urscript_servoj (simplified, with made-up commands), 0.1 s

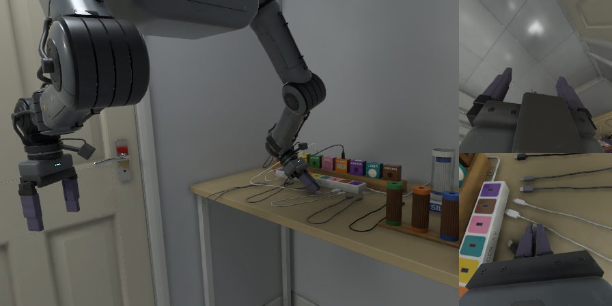R joints -25 18 25 73 12 -98 -47, 23 -571 20, -71 -9 -70, -12 99 0, 11. L joints -48 5 -6 134 15 -85 23, 160 241 143, 0 0 -100, 50 -87 0, 94. Torso joints 669. Base. Camera -570 451 375, 69 -70 -18, -72 -70 -6
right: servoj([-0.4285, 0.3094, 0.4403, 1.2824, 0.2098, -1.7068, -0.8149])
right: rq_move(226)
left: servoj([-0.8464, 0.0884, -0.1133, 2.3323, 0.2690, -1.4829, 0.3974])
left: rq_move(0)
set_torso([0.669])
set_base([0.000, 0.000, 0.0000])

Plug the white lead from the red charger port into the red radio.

right: servoj([-0.4403, 0.3126, 0.4463, 1.3201, 0.2090, -1.7363, -0.8185])
right: rq_move(255)
left: servoj([-0.8462, 0.0889, -0.1142, 2.3319, 0.2691, -1.4827, 0.3983])
set_base([0.000, 0.000, 0.0003])
